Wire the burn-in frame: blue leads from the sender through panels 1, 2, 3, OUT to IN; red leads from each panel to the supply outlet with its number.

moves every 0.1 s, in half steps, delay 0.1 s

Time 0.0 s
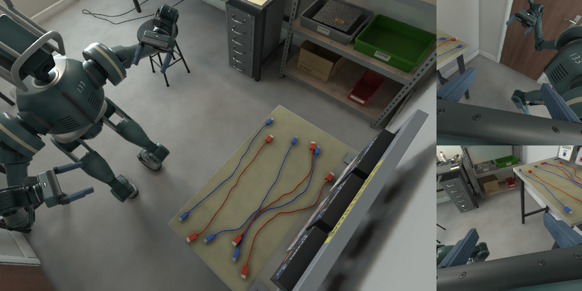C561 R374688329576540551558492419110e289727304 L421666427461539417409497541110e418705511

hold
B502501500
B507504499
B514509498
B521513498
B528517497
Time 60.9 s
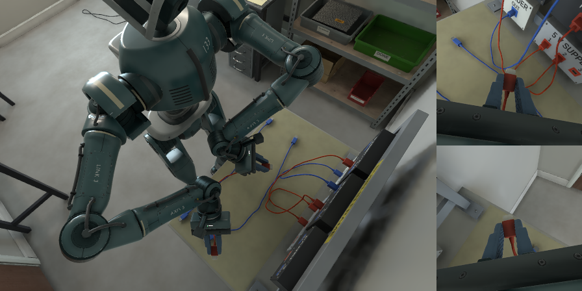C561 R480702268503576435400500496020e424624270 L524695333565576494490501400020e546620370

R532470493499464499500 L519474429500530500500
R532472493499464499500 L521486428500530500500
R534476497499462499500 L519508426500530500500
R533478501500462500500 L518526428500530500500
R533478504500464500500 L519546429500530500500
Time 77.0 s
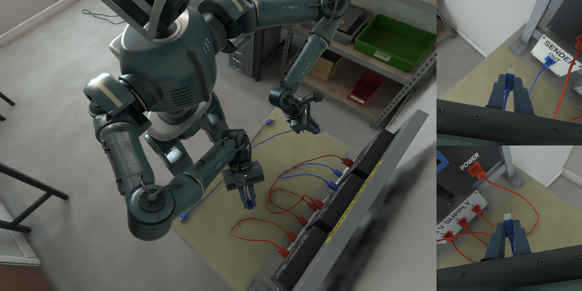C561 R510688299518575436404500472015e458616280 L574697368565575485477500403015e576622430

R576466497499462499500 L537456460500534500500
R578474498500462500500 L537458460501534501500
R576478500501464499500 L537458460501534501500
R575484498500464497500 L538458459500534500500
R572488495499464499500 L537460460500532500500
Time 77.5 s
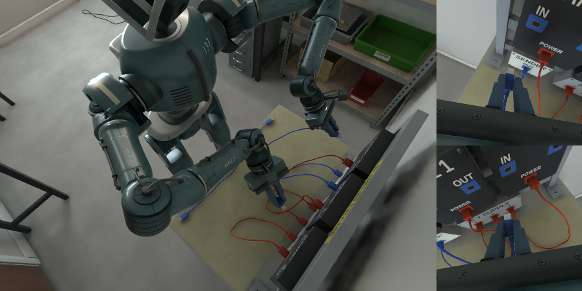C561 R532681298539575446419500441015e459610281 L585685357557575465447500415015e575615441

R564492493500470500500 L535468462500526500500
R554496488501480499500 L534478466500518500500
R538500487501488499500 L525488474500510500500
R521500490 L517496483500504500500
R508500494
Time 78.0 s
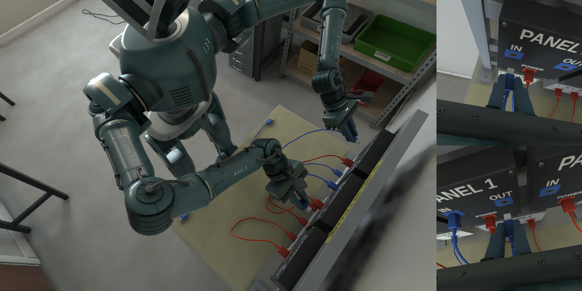C561 R546680295549575456433500426015e460611282 L593678348549575456433500426015e574612443

hold
hold
hold
hold
hold
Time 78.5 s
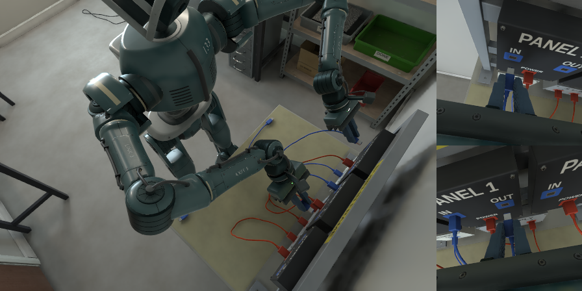C561 R547680294549575456433501426015e460611282 L593678347549575455433500426015e574612442

hold
hold
hold
hold
hold
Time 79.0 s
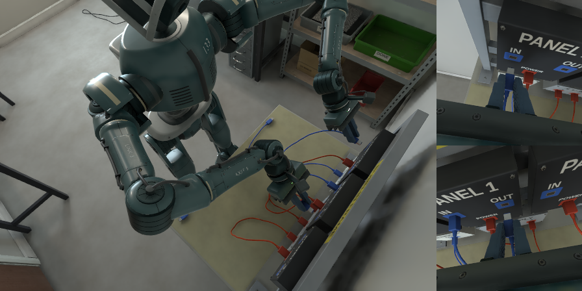C561 R547680295549575456433501426015e460611282 L593679347549575455433500426015e574612442

hold
R510498493497500503500 L511496491499502501500
R521498484496500504500 L521492481
R521500484 L521494481499502501500e500490486
R515500487 L517496486
R517498486499500499500 L518498484
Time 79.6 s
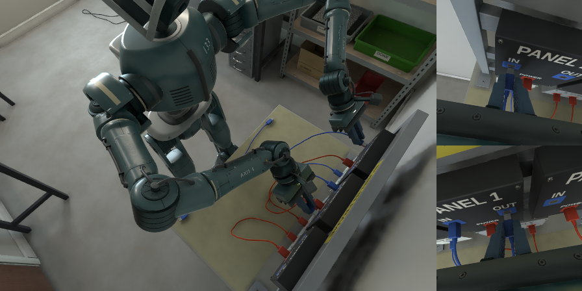C561 R550679292548575454433498426015e462611283 L597678345548575454432499427015e575611440

R523496480497500497500 L523500480497500497500
R525496477497500494500 L524498479
R525496477 L527498476496500496500
R528494477496500493500 L527496476
hold
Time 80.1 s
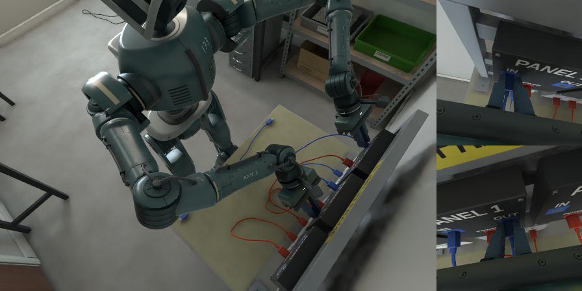C561 R552679290548575454433498426015e463613284 L599677342548575454432499427015e575611437

R513496490497500494500e499490501 L513498490497500497500
R499498501500500497500 L499500501499500499500
R496498504 L496500504
hold
R497498503
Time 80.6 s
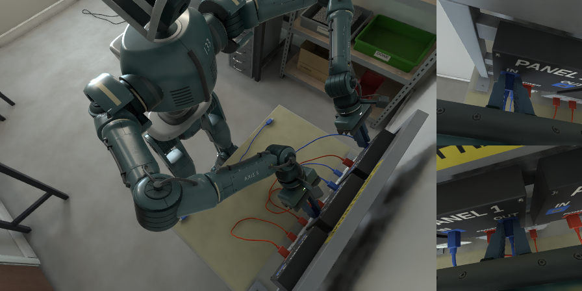C561 R552679290548575455433498426015e463611283 L599677342548575454432499427015e575611439

hold
R497498503500500500510 L497500503501500501510
hold
L499500501500500500500
L500500500
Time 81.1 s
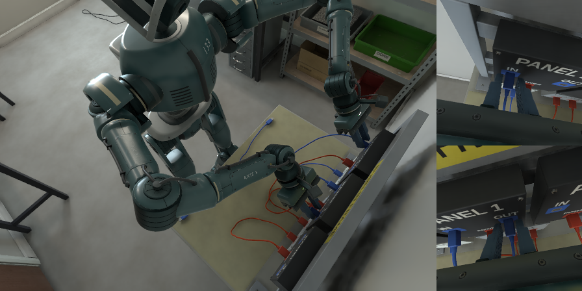C561 R552679290548575454433498426025e463611283 L599677343548575454432499427025e575611439

R500500500
R496494504501500499500 L496492504501500499500
R489484509 L490482510
R475472514501504499500 L480472523500496497500
R459466519501510499500 L473468536500490500500
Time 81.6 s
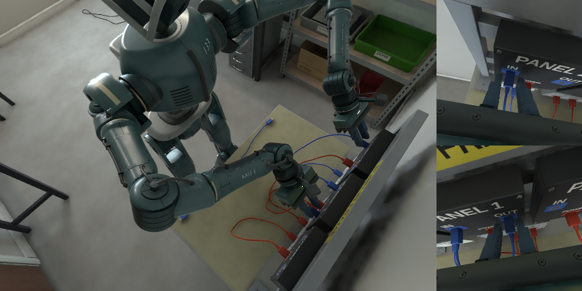C561 R551678291549575455433499426025e462610283 L598676344548575455432500427025e574610440

R448468516501520501500 L471476547500480500500
R441478512501530501503 L469488554500474500503
R435490506501536501500 L469498557500468500500e496492516
R431502505501538501500 L468504558500466500500
R429514506501538501500 L462514558500466500500
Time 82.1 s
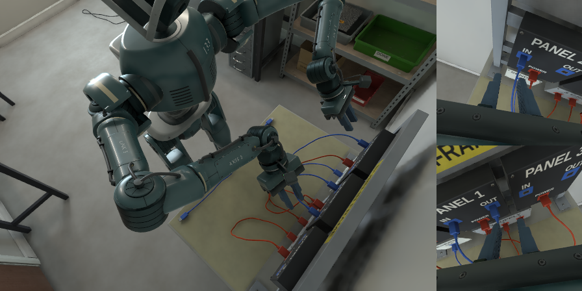C561 R537671295538575447419500442028e458605282 L590671357556575465447500415028e573608447

R429526509500538503500 L458522557501466501500
R428540510500540503500e514516503 L454530553501466501500
R424550512501540501500e513522501 L449538548500466500500
R422558513500538500500e511534497 L445544547500466500500
R422562513500538500500e511540497 L442550544500464500500
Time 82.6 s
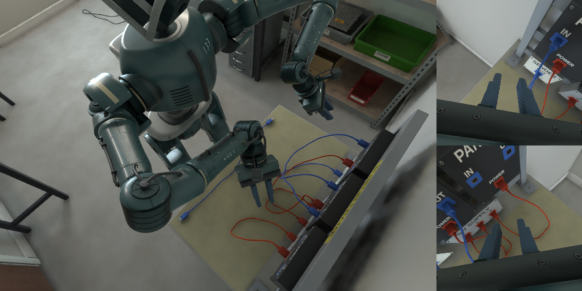C561 R516679298516576437403500475028e459608282 L578677372564575485477500403028e574610444

R422562513501538501500 L442554539500466500500
R421562515501540501500 L441556537501466501500
R424558515501540501500 L442556533499466501500e504542434
R424556515503538500500 L444558531499466501500
R422554513503538500500e500526500 L444558529500466500500
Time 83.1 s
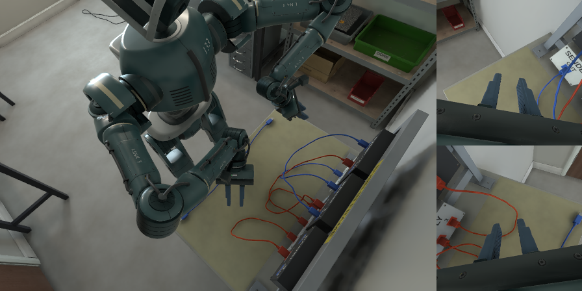C561 R495695302493576435401500511028e461621281 L562692383565576506510500400028e576620426

R421552515501540501500e503520500 L442558527500464500500
R424550515500540500500 L444558529499466501500e484550442
R424552515501538501500 L444560529499466501500e481544445
R422552513503538500500 L444560526499466501500e478542448
R424554515501538499500 L445558527499466501500e479546459
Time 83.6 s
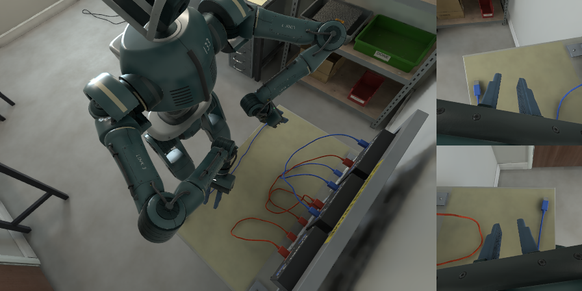C561 R473710306470576442411500546028e459631280 L546708391559576527541500409028e573635410

R428554513500536500500 L448554527499468501500e480550475
R436548513501532501500 L452550526499472501500
R453536510501524501500 L463538517499480501500
R472524506500514500500 L477522511500488500500
R487512504 L489510506500494500500
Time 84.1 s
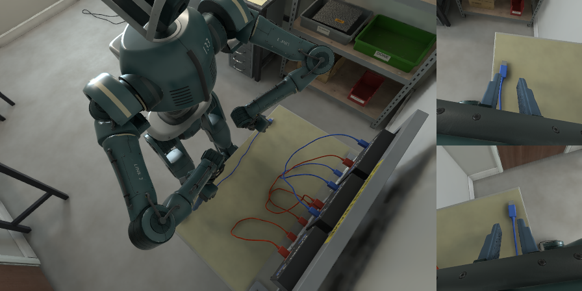C561 R455723309454576454429500570028e450642277 L532722398549576542564500423028e567648404

hold
hold
hold
R493504490501502499500 L507506507
R484510482 L516512515500498500500
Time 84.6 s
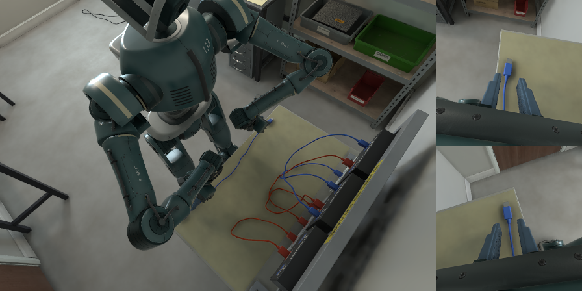C561 R454724310454576455431500572028e449643277 L531724398548576543566500425028e567650403

R474518472500504500500 L524522524500496500500
R472524466500506500500 L528528528499496501500
R476530473 L523534522
R487534485 L513534513500498500500
R494528494 L506526506
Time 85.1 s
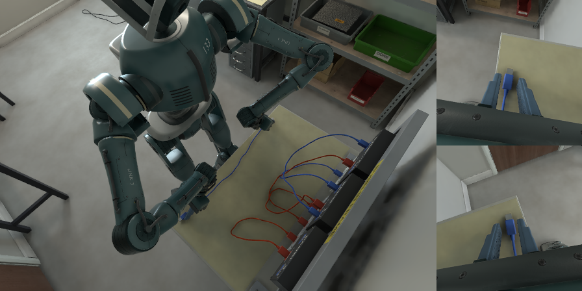C561 R447731302452577457433500575028e441643275 L537731404547577544568500427028e569650411

R499518499e494516503 L501518501
Re493512501
R500502500 L500502500
R500500500
R500500500500500500479 L500500500500500500479
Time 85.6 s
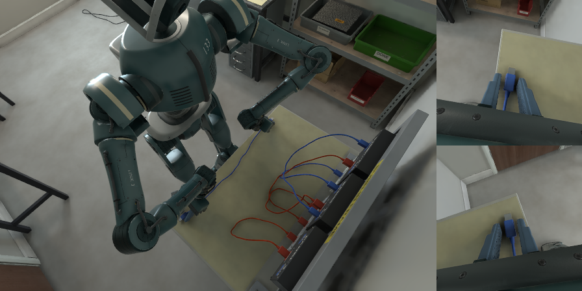C561 R447734302452577457433500574028e440647275 L537734405547577544569500427028e568653411

hold
hold
hold
hold
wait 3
R499490501500498500500 L497490500500504500500
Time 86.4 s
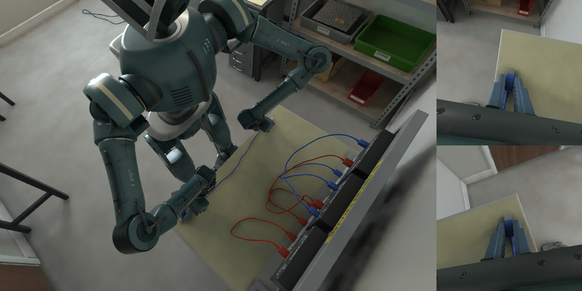C561 R447734302452577457433500575015e440647275 L537734405547577544569500427015e568653411

R499480504500492500500 L494478500500508500500
R504466501500484500500 L497462494500514500500
R513454496500478500500 L504446487500522500500
R525452486500472500500 L517436474500526500500
R537456474499466501500 L529430464501528499500
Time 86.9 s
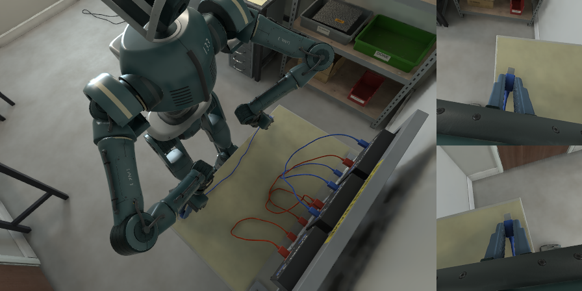C561 R448727302457577453426500567015e440642274 L537726404551577538560500420015e570648410

R544458467497464500500 L537428457501530499500e514428494
R546458464499464499500 L539428457501532499500e514420500
R548458466500464500500 L539428457500532500500
R548458466500464500500 L539428455500532500500
R549458467499464499500 L538430453501530499500
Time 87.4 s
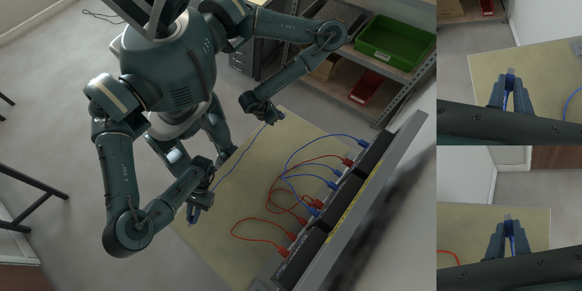C561 R460715293475577441408500539015e442630273 L547707392560577522534500406015e573629410

R551458469499464499500e477466494 L536430455501530499500
R554458471500464500500e469480495 L536432452500532500500
R556458474499464499500e469482495 L535438450501532501500
R559460477499464499500e477478497 L534444449501532501500
R561460481499464499500e477484497 L534448446500532500500
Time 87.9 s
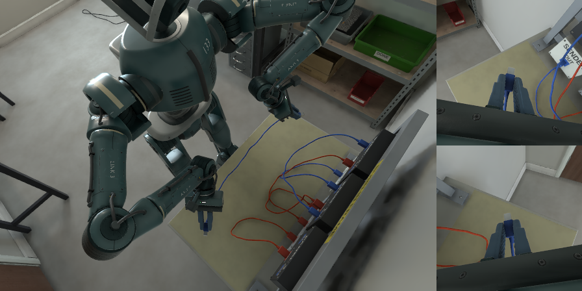C561 R474704285496577436400500506015e436621271 L557688379564577503505500400015e574610419

R565460485499464499500e480488497 L531454443500530500500
R569462487500464500500e489484500 L528462440500530500500
R573464491500464500500e500476503 L528472438500532500500
R576464494499464499500e509472506 L526480436500532500500
R581464498499462499500 L525486432500532500500
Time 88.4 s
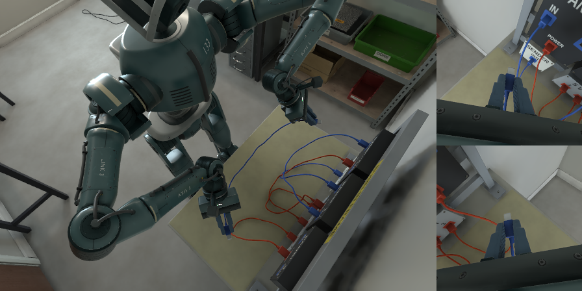C561 R492693281518577439404500472015e432616271 L565676363562577484475500403015e572601426

R582468502500464500500 L521496431500532500500
R585468505500464500500 L519504429500532500500
R586468507500464500500 L519510429500532500500
R586470507500466500500 L518512428500532500500
R581472507499468499500 L518514433500528500500
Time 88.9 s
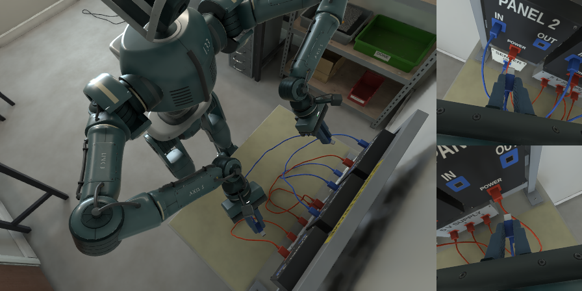C561 R516684281537577448419500441015e438610273 L571675344554577466447500415015e572602423

R569478498499476499500 L519514443500522500500
R555484493501484499500 L521510453500514500500e498504479
R538492490501490499500 L517506469499508501500e497500483
R520498489 L513502482
L507500493
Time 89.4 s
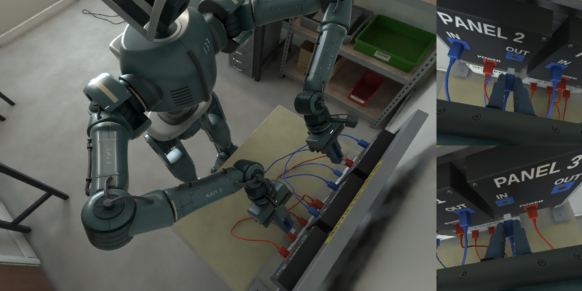C561 R533679280547577457432500426015e444608275 L576678329547577457433500426015e572604418

R501500499
hold
hold
hold
R508500494497500503500 L507500493
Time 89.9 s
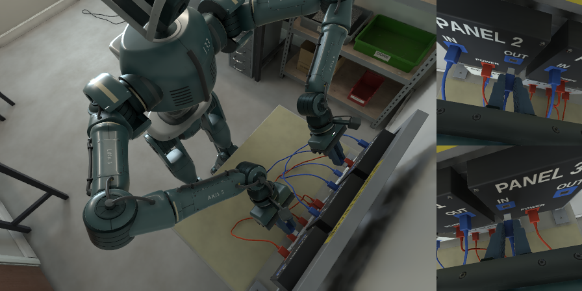C561 R534679279548577457433500426015e444608275 L577678328547577457433500426015e572604417

R514498489497500506500 L514500486500502503500
R514500486 L515502484
R514498486 L513502487
R517498483499500499500 L515498484499500499500
R524498479497500497500 L524498479497500497500
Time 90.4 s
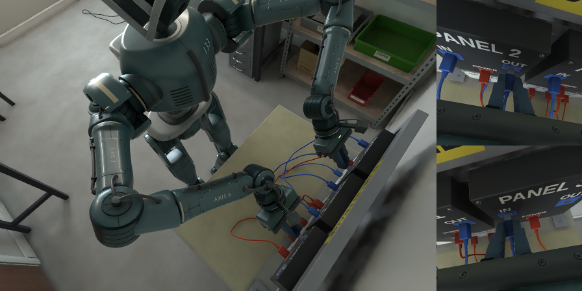C561 R537679276545577456433498426015e447608276 L580678325546577456432499427015e572604416

R527498476496500496500e510498504 L528500474497500497500
R524496479497500494500 L527500476496500496500
R527496476496500493500 L527498476
hold
R513498490497500494500 L513500490496500499500
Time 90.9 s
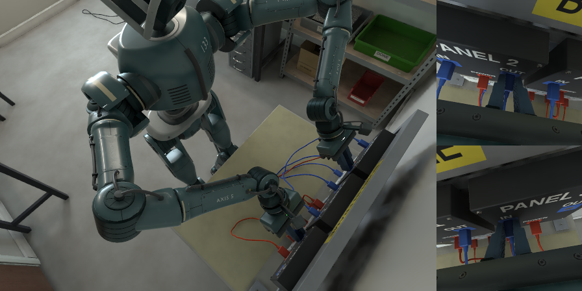C561 R539679275545578456433497426015e449608277 L582678324546577456432499427015e571605414

R497498503499500496500 L499502501499500501500
R496500504 L496502504
R496500504
L497502503
hold
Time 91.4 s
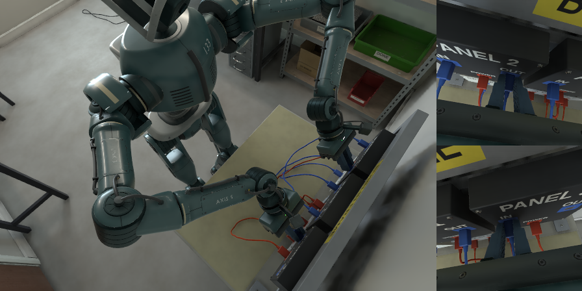C561 R539679275547576456433498426015e448608276 L582678324546577455432498427015e572605415

R497498503501500501510 L497502503501500501510
hold
hold
hold
L500498500
R497496503501500499500 L497492503500500497500
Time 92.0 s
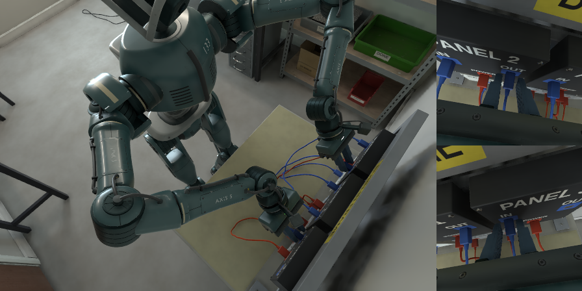C561 R538679275546577456433498426025e447608277 L582678324546577456432498427025e572605416

R492486509501500496500 L493484507
R479472516 L483472517501500499500
R465462524 L472464531
R451456533503500503500 L464460545503500503500
R439456539504500504540 L458460557504498504540e495468545
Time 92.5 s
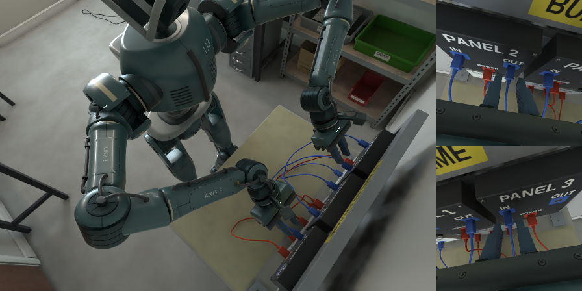C561 R533672280548577457433500426025e442605276 L577671329546577456432500427025e572602419

R428464539503500506540 L455466565504498504540e493470550
R422470539504500507540 L452472571506498506540
R425476539506500506539e448476502 L455478571506498506537
R431480536506500506500 L461484562504500504500
R449488526 L472490545504500504500
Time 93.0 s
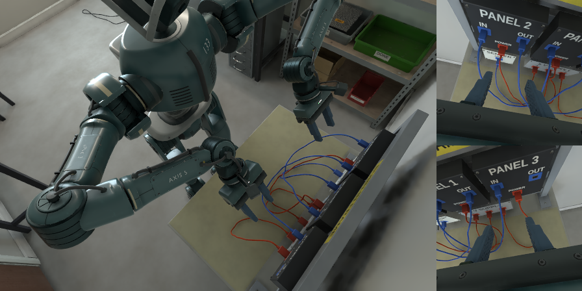C561 R513663290544580460433500426059e428598275 L565663347544581460432500426061e570595433

R470494516501500504500 L482494527
R487498507 L490498513
hold
hold
hold
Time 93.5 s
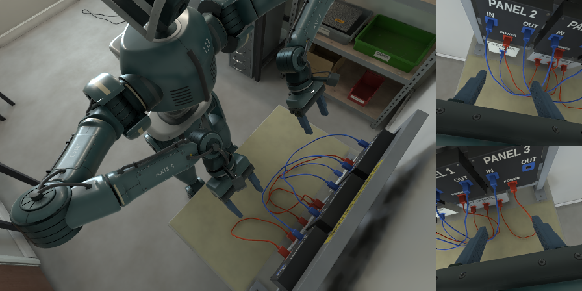C561 R507662294543582461433500426075e423596275 L561662353542582461432500426075e570595439

hold
hold
hold
hold
hold
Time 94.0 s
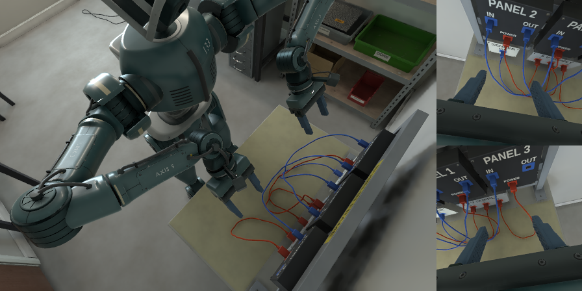C561 R507662294542582461433500426075e423596276 L561662353542582461432500426075e570594439

hold
hold
hold
hold
hold
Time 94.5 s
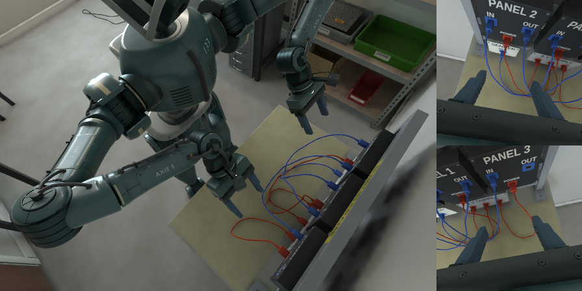C561 R507662294542582461433500426075e423596275 L561662353542582461432500426075e570594439

done
